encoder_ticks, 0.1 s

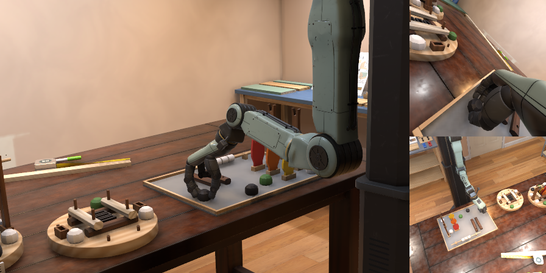R joints 11 -8 110 16 -68 -26, 513 -12 942, 0 0 -100, 97 25 0, 32, tips 20 30 148, 30 82 150, 8 82 150, -14 48 76. Torso joints 831. Base. Camera -618 1059 1504, 70 -67 -25, -70 -71 -5
2170,1961,3295,2228,1269,1746,32,20,30,148,30,82,150,8,82,150,-14,48,76,831,0,0,2048

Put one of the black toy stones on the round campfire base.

2165,1964,3316,2224,1247,1756,17,20,40,146,30,77,149,8,77,148,-14,48,73,832,0,0,2048
